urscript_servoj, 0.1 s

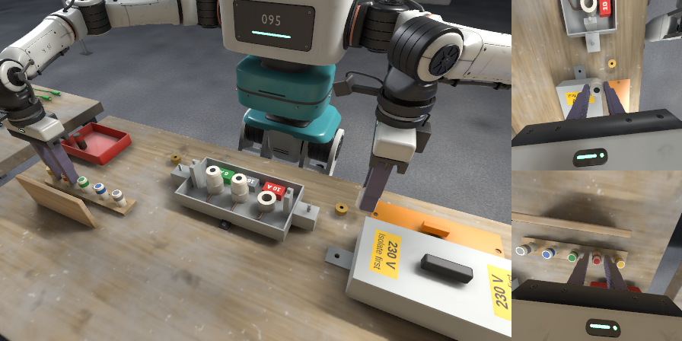R joints 95 45 -101 66 -84 84 -162, 570 -361 42, 0 0 -100, 4 -100 0, 36. L joints 94 65 -80 111 -83 102 141, 412 317 134, 0 0 -100, -100 -9 0, 34. Torso joints 337. Base. Camera 807 294 521, -65 -34 -68, -45 89 -2
servoj([1.6574, 0.7863, -1.7672, 1.1530, -1.4580, 1.4690, -2.8243]) # right
rq_move(183) # right
servoj([1.6486, 1.1402, -1.3989, 1.9371, -1.4533, 1.7877, 2.4688]) # left
rq_move(187) # left
set_torso([0.337])
set_base([0.000, 0.000, 0.0000])

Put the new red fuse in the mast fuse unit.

servoj([1.6587, 0.7861, -1.7663, 1.1524, -1.4576, 1.4712, -2.8334]) # right
rq_move(221) # right
rq_move(207) # left
set_base([0.000, 0.000, 0.0004])
